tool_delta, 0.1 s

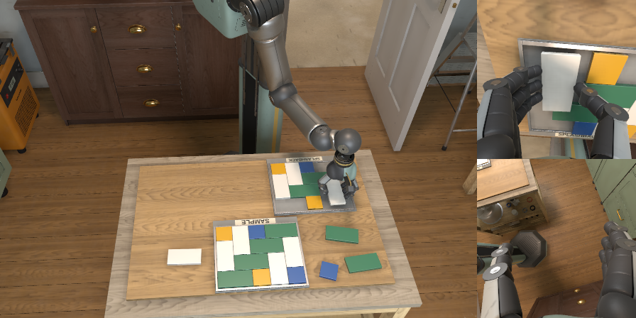R -468 730 1583, -9 80 -60, -99 1 17, 126, tips 0 -75 145, 23 74 147, 0 74 147, -23 74 147. L 322 1166 898, 2 100 1, -100 2 -6, 45, tips 0 35 145, 23 -28 146, 0 -28 147, -23 -28 147. Base. Camera 2063, 0 75 66, 100 0 0

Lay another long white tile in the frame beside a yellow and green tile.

R500500500 L502497504500500502485t500488498i500506499m500507499r500506499 B500500500
